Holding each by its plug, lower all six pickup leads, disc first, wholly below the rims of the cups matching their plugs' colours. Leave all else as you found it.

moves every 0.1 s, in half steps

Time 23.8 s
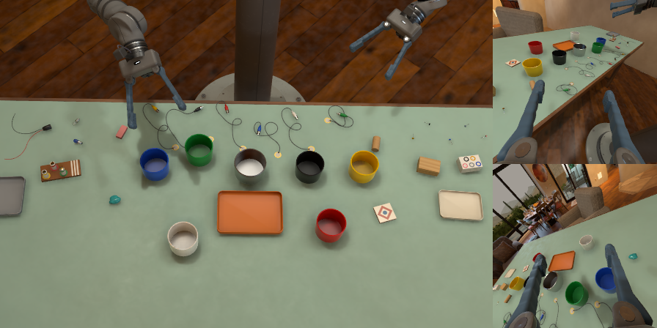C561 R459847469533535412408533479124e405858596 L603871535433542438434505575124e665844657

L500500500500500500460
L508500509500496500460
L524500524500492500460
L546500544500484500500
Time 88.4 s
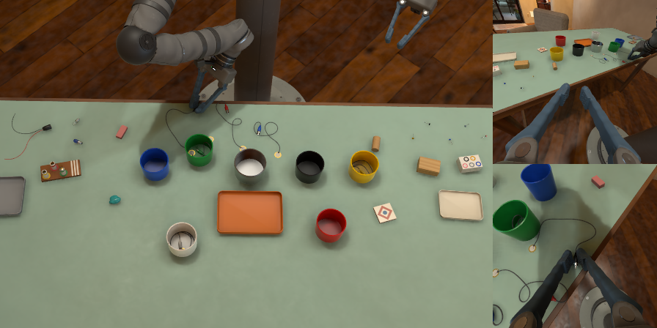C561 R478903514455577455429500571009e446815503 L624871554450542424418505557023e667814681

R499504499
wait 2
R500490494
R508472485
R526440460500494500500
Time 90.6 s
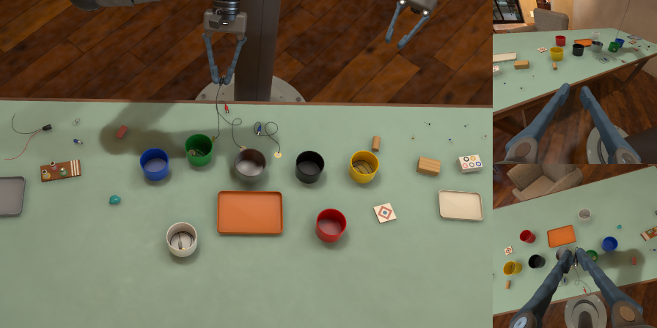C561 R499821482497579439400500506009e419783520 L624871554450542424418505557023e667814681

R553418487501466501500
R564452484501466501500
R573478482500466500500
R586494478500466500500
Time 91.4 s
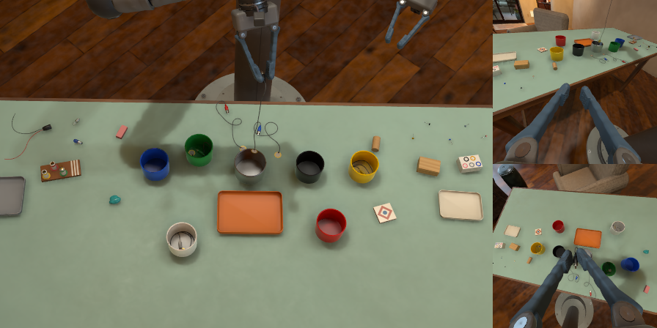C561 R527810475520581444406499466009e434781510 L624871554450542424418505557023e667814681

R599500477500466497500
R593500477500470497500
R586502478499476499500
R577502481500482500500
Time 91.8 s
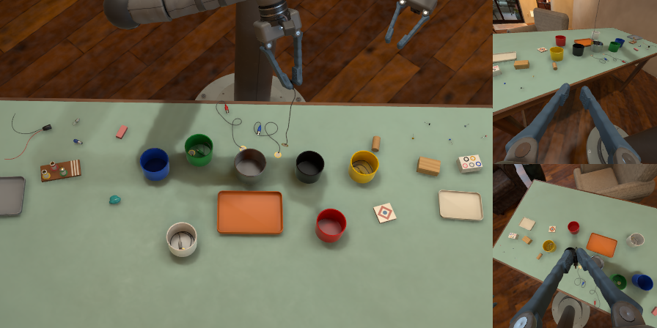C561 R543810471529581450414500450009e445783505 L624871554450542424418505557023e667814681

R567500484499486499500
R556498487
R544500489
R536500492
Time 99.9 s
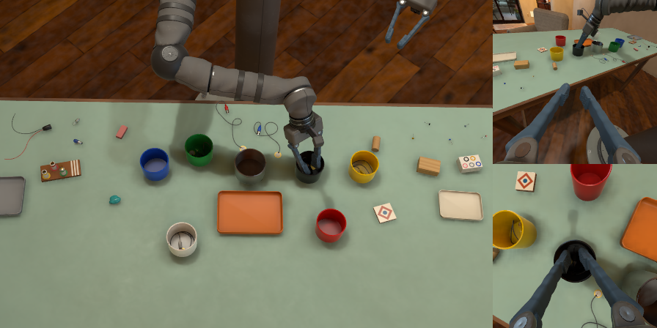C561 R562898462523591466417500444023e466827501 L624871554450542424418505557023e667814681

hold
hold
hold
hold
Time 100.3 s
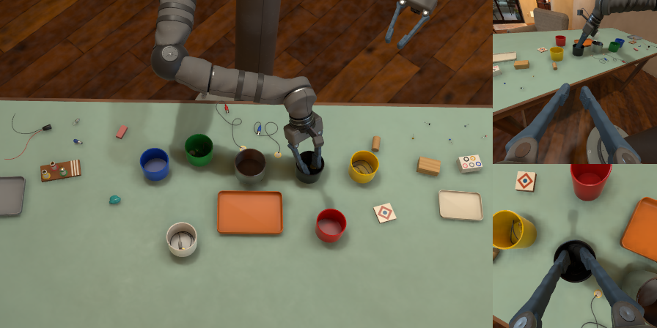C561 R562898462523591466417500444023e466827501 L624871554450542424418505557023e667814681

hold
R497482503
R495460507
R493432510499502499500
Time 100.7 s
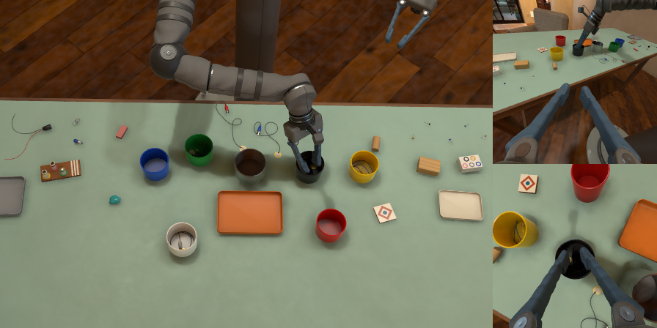C561 R561893463523591466417500444023e465826501 L624871554450542424418505557023e667814681

R488416516497506497500
R474416534494516497500
R461428558490526495500
R446454577487532495500e460468501
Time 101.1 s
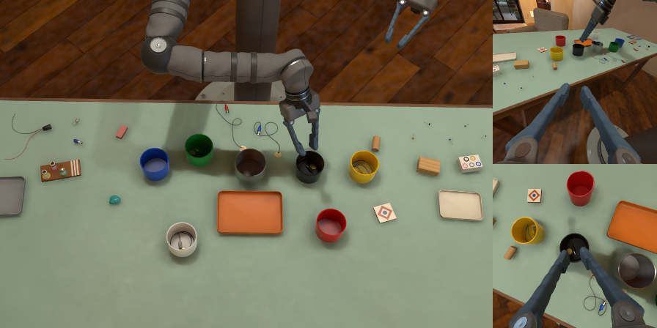C561 R557880470522589460412500453023e460819500 L624871554450542424418505557023e667814681

R437478591487534495500
R432498598487534495500
R431508602487534495500
R431514602486534497500
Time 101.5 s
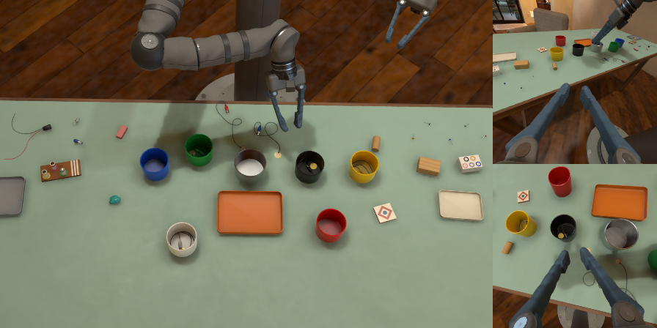C561 R545879487516585449404501472023e454817501 L624871554450542424418505557023e667815681

R431518599487536498500
R429526598486536499500
R430532592486536499500
R439540572487532501500
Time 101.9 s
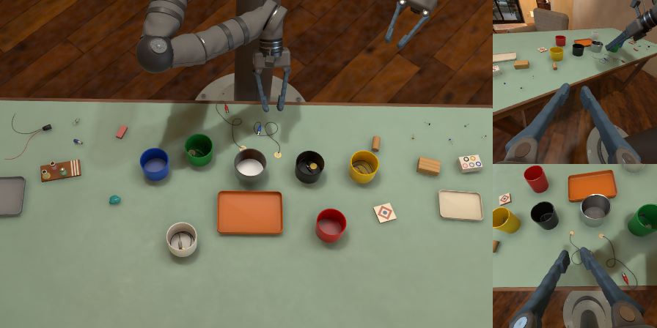C561 R533883503505580440400501492023e458819501 L624871554450542424418505557023e667814681

R448546547487528501500
R461544522491522502500
R470536509494514503500
R482522501499508501500
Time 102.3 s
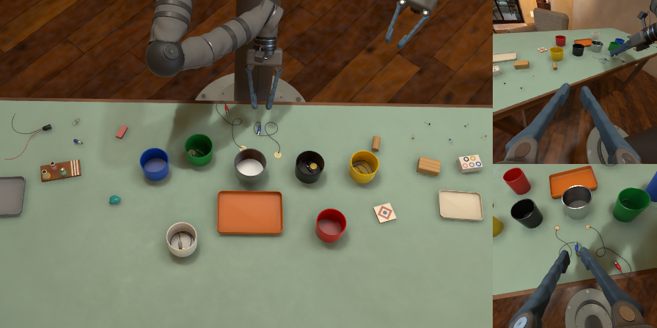C561 R527890508498576435400500504023e463823500 L624871554450542424418505557023e667814681

R492510500
hold
hold
R498518483
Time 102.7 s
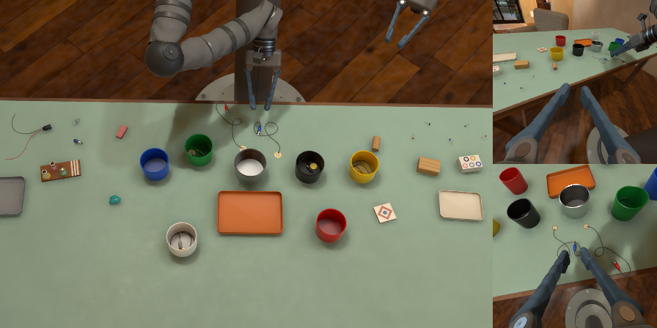C561 R526890508497576435400500505023e463823501 L624871554450542424418505557023e667814681

R497536467
R496550452
R496550449
R498546453
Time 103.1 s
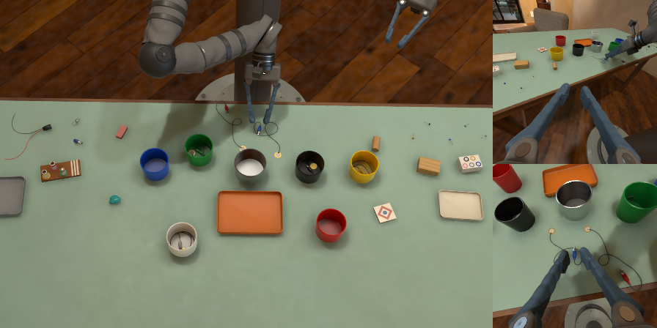C561 R525899500496576436400500505023e458827502 L624871554450542424418505557023e667814681

R497540464
R498530477
R499520487
hold
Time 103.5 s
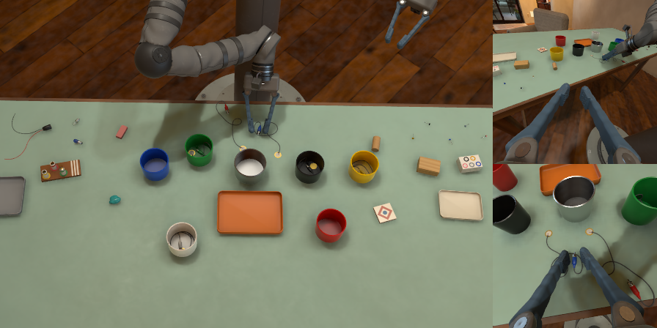C561 R525903496497576435400500505023e455829504 L624871554450542424418505557023e667814681

hold
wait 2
R499506496499502501485
hold
hold
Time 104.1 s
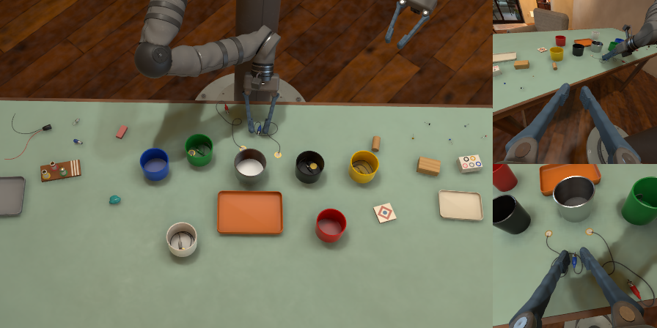C561 R525903496497576435400500505023e455829504 L624871554450542424418505557023e667814681

R500506497500500500500
hold
hold
hold
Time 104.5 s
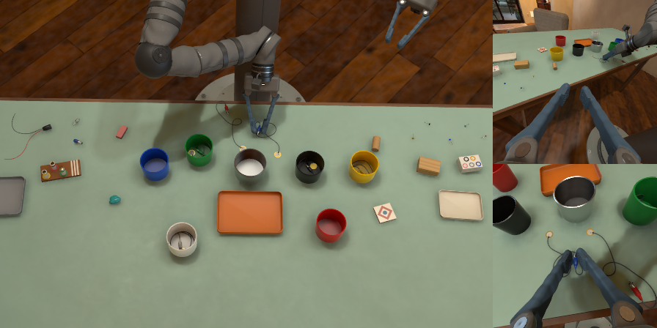C561 R525903495497576435400500505009e455829504 L624871554450542424418505557023e667814681

R497504500500500500497
hold
hold
hold
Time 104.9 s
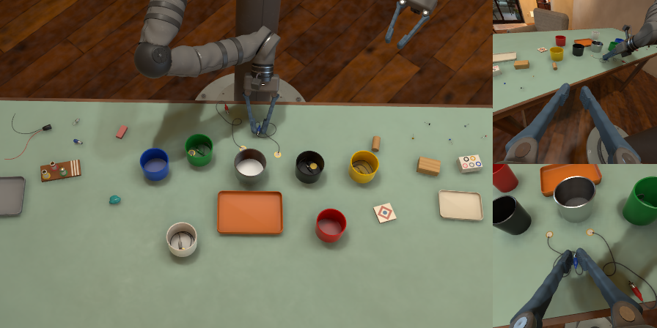C561 R525903495497576435400501505008e455829504 L624871554450542424418505557023e667814681

R497488500
R499468496
R506434483
R517404471
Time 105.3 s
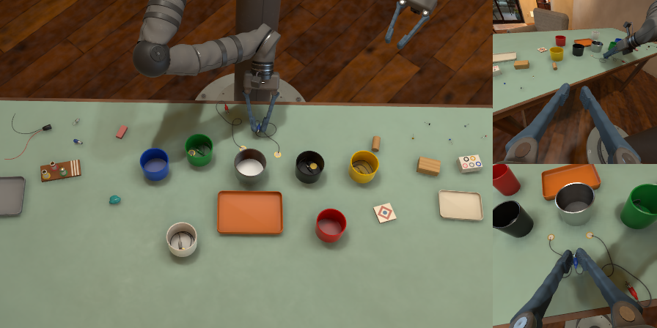C561 R525899494497576435400501505008e454826503 L624871554450542424418505557023e667814681

R524380459499498501500
R528368450
R529362443499498501500
R531360442499498501500
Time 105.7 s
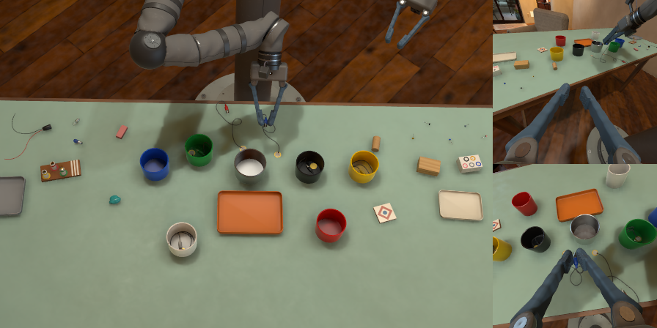C561 R530877486498576435400500504008e454813500 L624871554450542424418505557023e667814681

R531360442
R529362443497498500500
R531362445497498500500
R528362445
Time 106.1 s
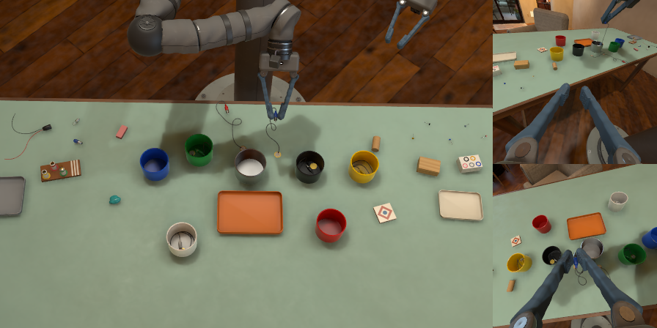C561 R535853476498575434400500502008e455799500 L624871554450542424418505557023e667814681

R518360451497498500500
R502360460497496500500
R481360474
R464364484497496500500
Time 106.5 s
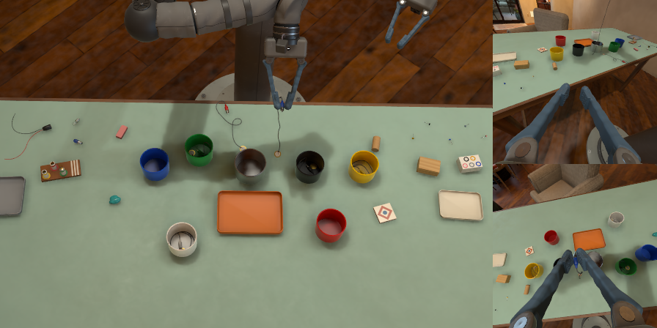C561 R536828469500574433400500501008e454787501 L624871554450542424418505557023e667814681

R448382488
R435406489497498500500
R421444485
R409474483499498501500
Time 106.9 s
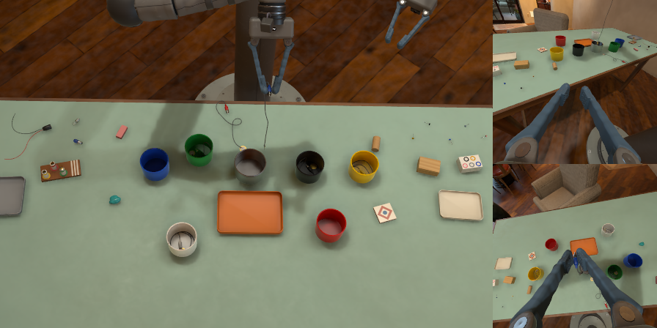C561 R526811467501573432400500499008e444781506 L624871554450542424418505557023e667814681

R396494481499498501500
R386498480
R378500479499498501500
R378500479497498500500
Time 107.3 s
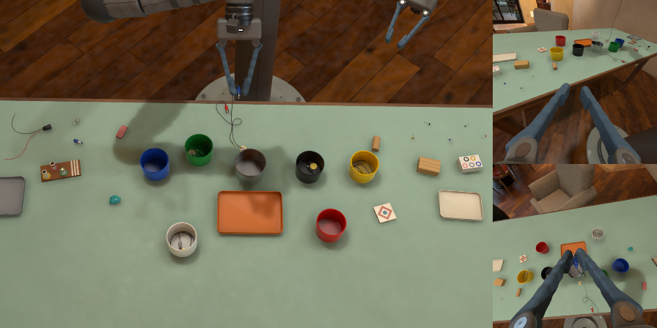C561 R507810464502573432400500497008e426787514 L624871554450542424418505557023e667815681

R376500478
R378500479499498501500
R378500479
R378500479500498500500
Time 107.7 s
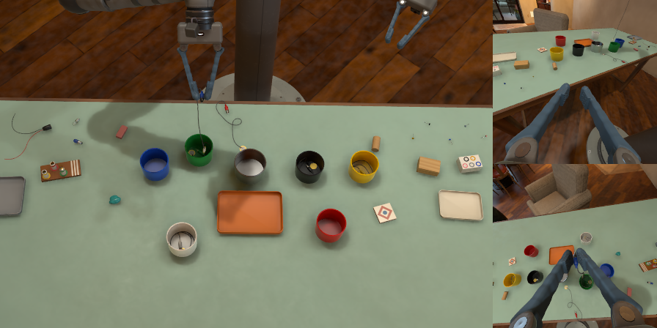C561 R485810460503572431400500496008e409794527 L624871554450542424418505557023e667815681

R386500480499498499500
R395500480497498500500
R409498483
R419500485
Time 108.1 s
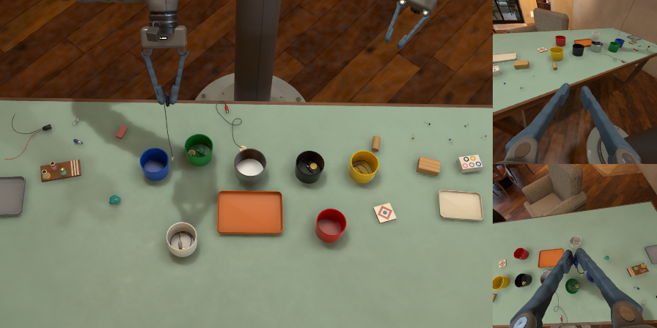C561 R466810457504572431400500495008e399798541 L624871554450542424418505557023e667815681

R433498489
R442500490500500500500
R456500494
R468500494
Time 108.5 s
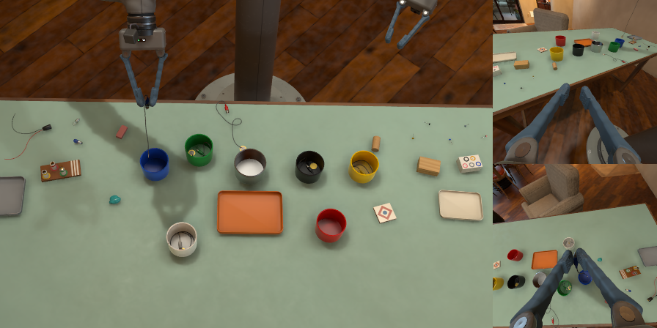C561 R456810455504572431400500494008e395799548 L624871554450542424418505557023e667814681

hold
R493500498
hold
hold
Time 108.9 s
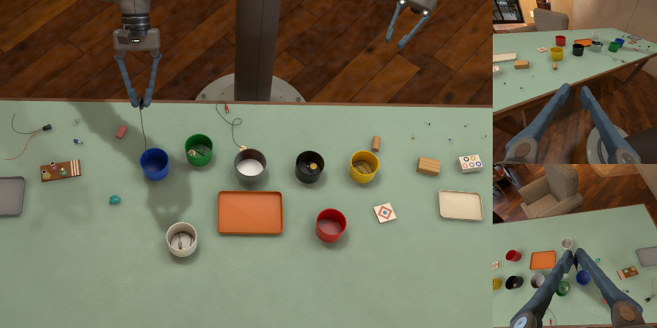C561 R453809455504572430400500494008e394800549 L624871554450542424418505557023e667814681

hold
hold
hold
hold
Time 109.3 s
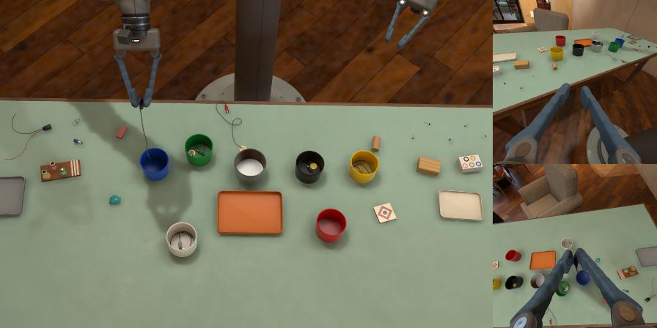C561 R453810455504572430400500495008e394800549 L624871554450542424418505557023e667814681

hold
hold
hold
hold
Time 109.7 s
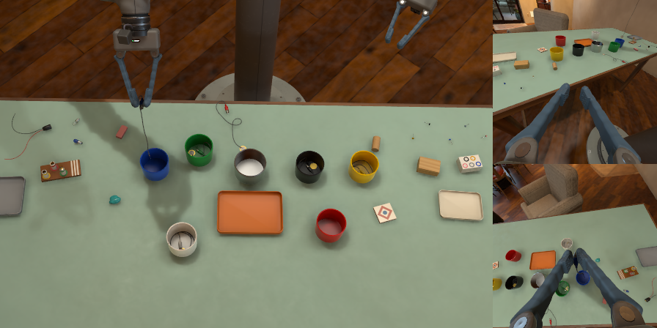C561 R453810455504572430400500495008e394800549 L624871554450542424418505557023e667814681

hold
hold
hold
hold
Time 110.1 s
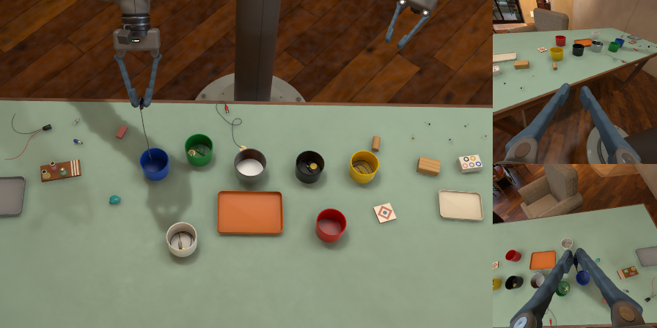C561 R453810455504572430400500495008e394800549 L624871554450542424418505557023e667814681

hold
hold
hold
hold
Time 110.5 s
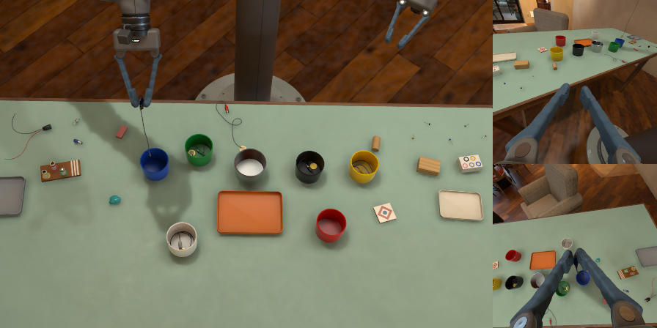C561 R453810455504572430400500495008e394800549 L624871554450542424418505557023e667814681

hold
R503514494
R505530487
R510546475
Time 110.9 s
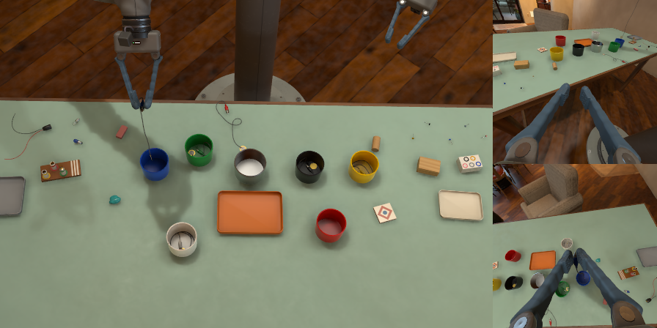C561 R454812454504572431400500495008e394800549 L624871554450542424418505557023e667814681

R510552464500498500500
R499542457
R482530457
R467522467
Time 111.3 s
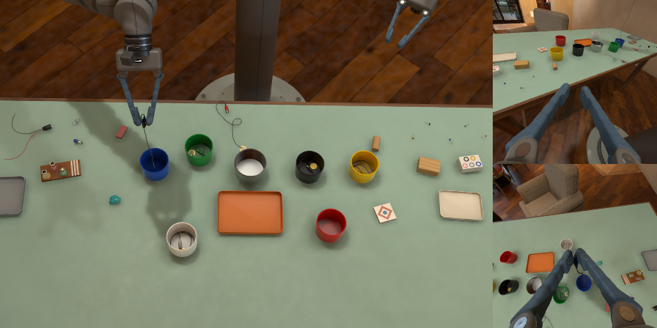C561 R454819447504572431400500494008e395800548 L624871554450542424418505557023e667814681

R460522483
R455524501
R451526515e478514547
R455530533
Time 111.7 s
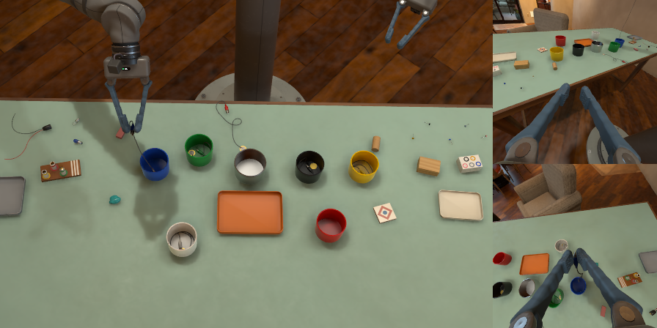C561 R446823446504572431400500494008e392801553 L624871554450542424418505557023e667814681

R463534545
R476540557
R490544563
R509548565
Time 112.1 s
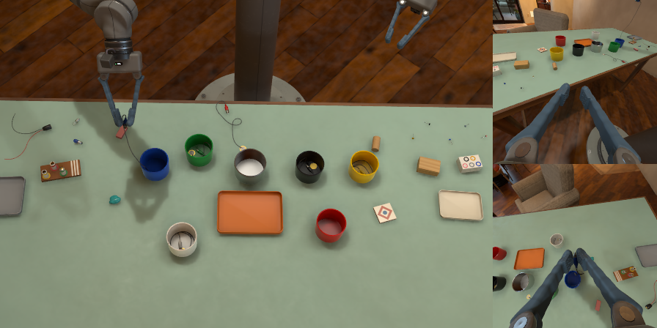C561 R441830455504572430400500494008e388803564 L624871554450542424418505557023e667814681

R523548563
R541548557e495506524
R552548547e498504504
R568542533e505500476
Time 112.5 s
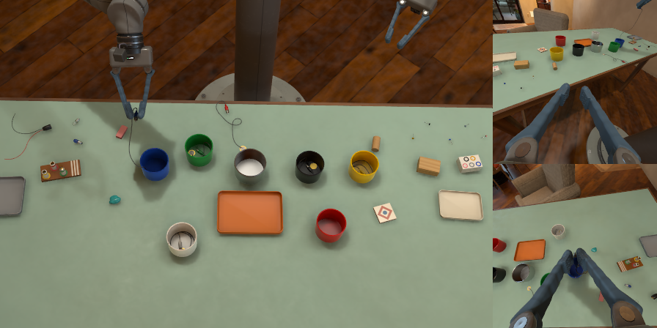C561 R447838465504572430400500494008e387804570 L624871554450542424418505557023e667814681

R579540517e512494448
R585536492
R582536468
R567534443
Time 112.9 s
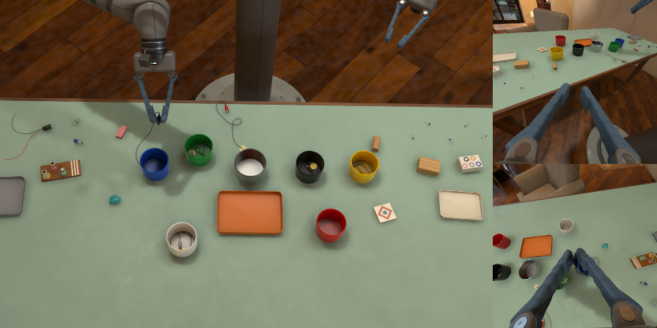C561 R461845465504572430400500494008e390802559 L624871554450542424418505557023e667814681

R548534426
R523534413
R498534407
R467536411
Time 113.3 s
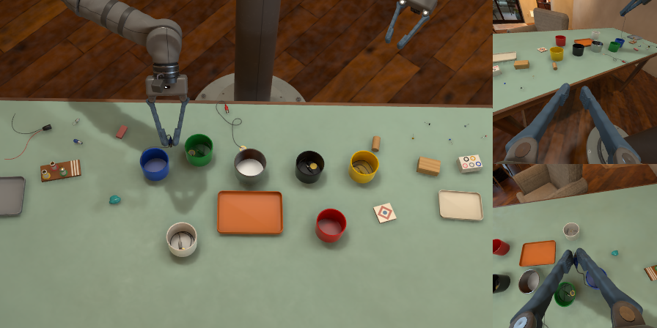C561 R467851451504572431400500494008e396802545 L624871554450542424418505557023e667814681

R440536420
R412536442
R394536470
R384536509e461504576
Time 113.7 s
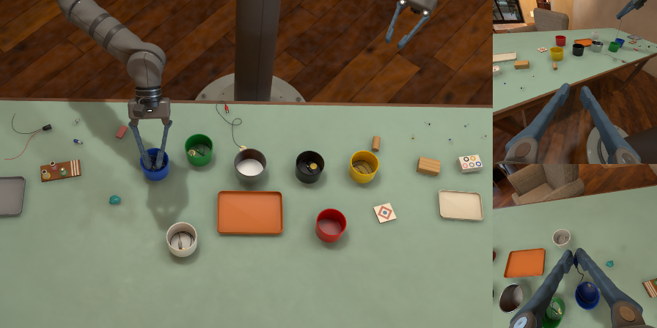C561 R454857440504572431400500494008e395802546 L624871554450542424418505557023e667814681

R389536548
R419528586
R457520616
R510510621e475498591
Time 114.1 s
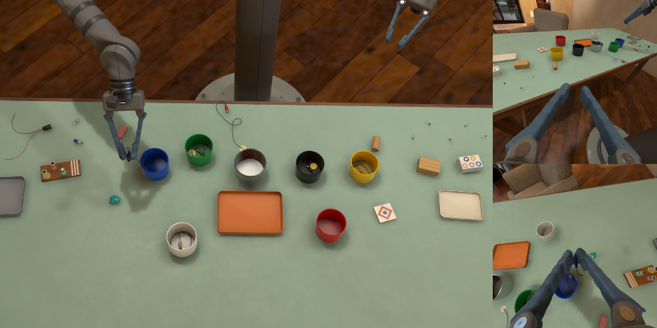C561 R439863452504572430400500494008e388802565 L624871554450542424418505557023e667815681

R555504607e488502549
R592500568e502506487
R611500529e517506433
R607500480
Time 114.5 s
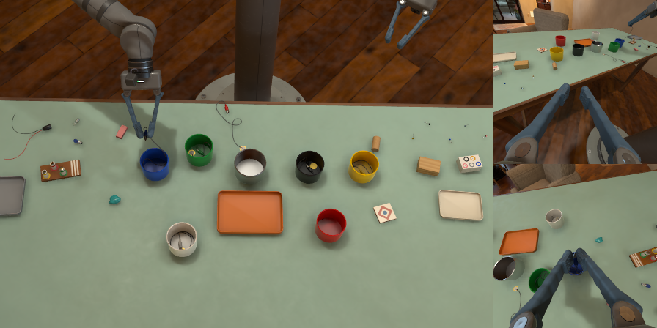C561 R452863466504572430400500494008e388802567 L624871554450542424418505557023e667814681

R587504444
R549514420
R511524414
R475530428
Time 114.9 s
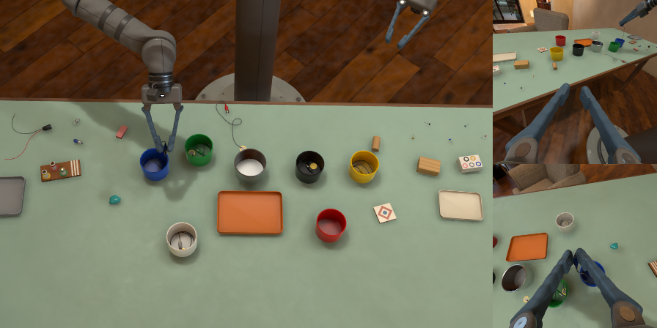C561 R462865455504572431400500494008e394803549 L624871554450542424418505557023e667814681

R453532448
R444534481503500500500
R447536508506500500500
R459542527511500500500
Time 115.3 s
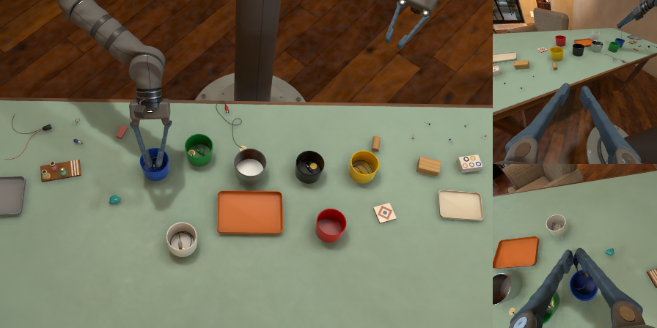C561 R454871449504573432400500494008e394803550 L624871554450542424418505557023e667814681

R473552536514500501500
R490562539520500501500
R498570542521500502500
R504572540521500502500
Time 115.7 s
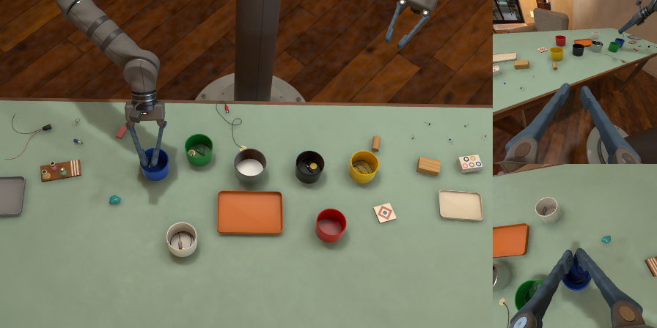C561 R451881456504580440400500494008e393803551 L624871554450542424418505557023e667814681

R506570536520500501500
R506562527517500501500
R503554519511500500500
R502540511507500502500
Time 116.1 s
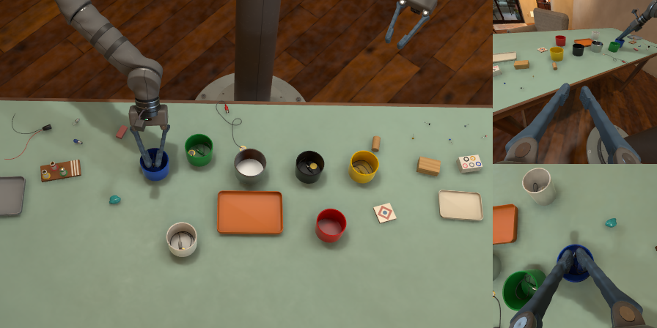C561 R452893461503585448400500494008e395803548 L624871554450542424418505557023e667814681

R501528507
R501514504
hold
hold
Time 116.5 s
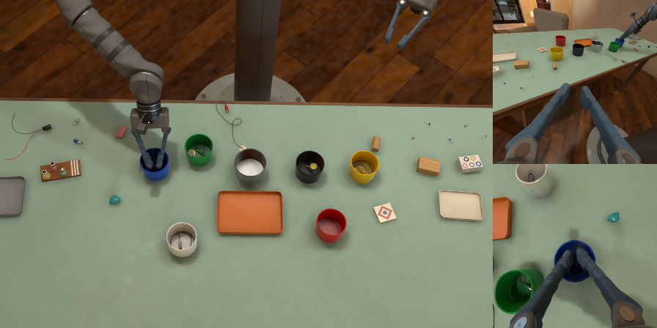C561 R452896462503586449400500494008e395804547 L624871554450542424418505557023e667814681

hold
hold
hold
R500500500500500500515
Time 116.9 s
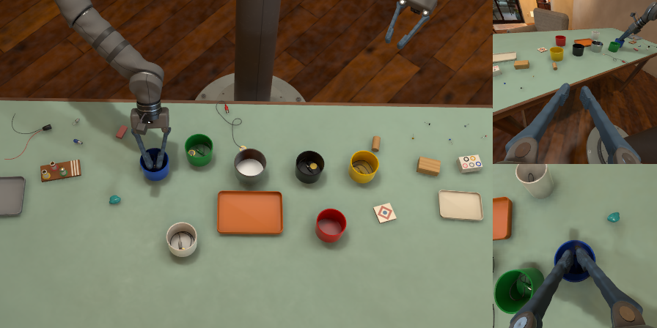C561 R452896462503586449400500494008e395804547 L624871554450542424418505557023e667814681

hold
hold
hold
hold
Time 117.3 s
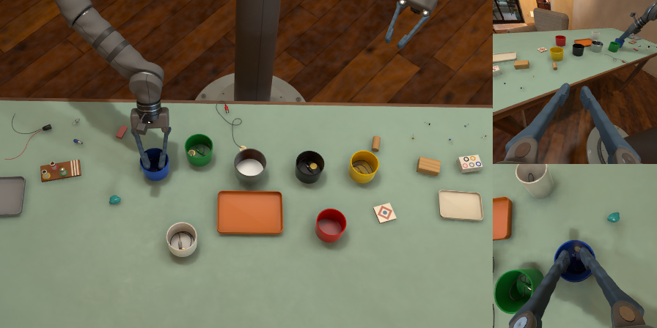C561 R452896462503586449400500494023e395804547 L624871554450542424418505557023e667814681

hold
hold
hold
R500482503
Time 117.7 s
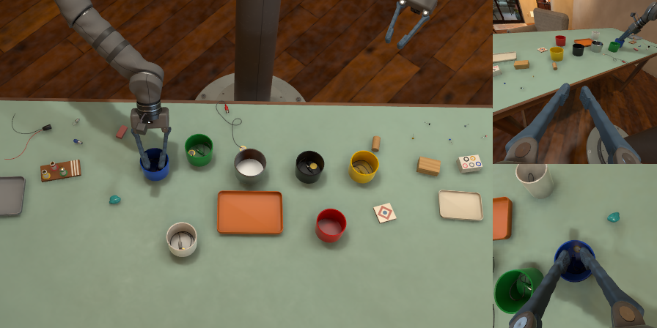C561 R452896462503586449400500494023e395804547 L624871554450542424418505557023e667814681

R500460508
R498430515499500499500e481496539
R503416521496500498500e478496547
R530420532490500498500e483500537
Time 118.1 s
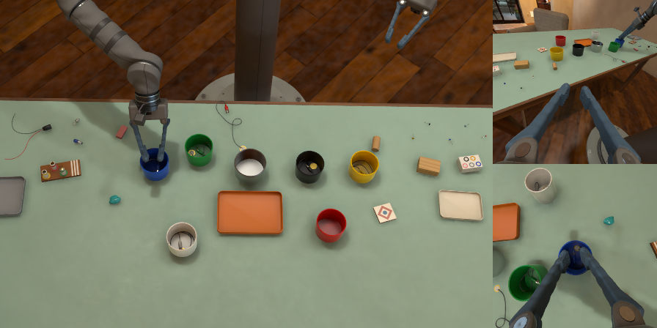C561 R452886464503586448400500494023e393803552 L624871554450542424418505557023e667814681

R559436541485500498500
R590464545480502499500
R604490545477502499500
R616508543477500499500
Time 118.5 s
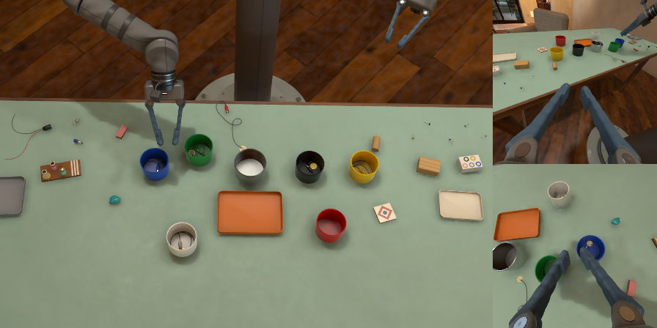C561 R465878471503580440400500494023e393803551 L624871554450542424418505557023e667814681

R617516539479500498500
R620522531479500498500
R621524519479500498500
R621526522479500498500e610544377
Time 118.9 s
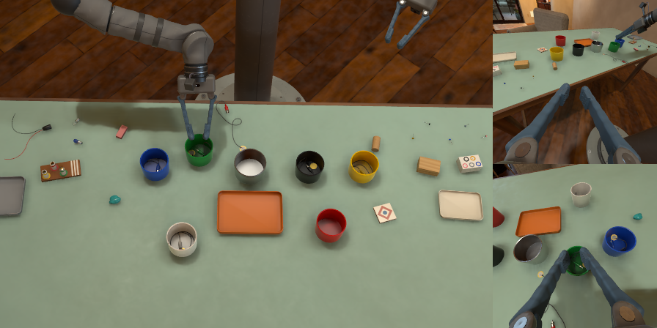C561 R485882477504571430400500494023e405808532 L624871554450542424418505557023e667814681

R616526532479500498500
R608530550479500498500
R595532565479500498500
R570532574482500498500
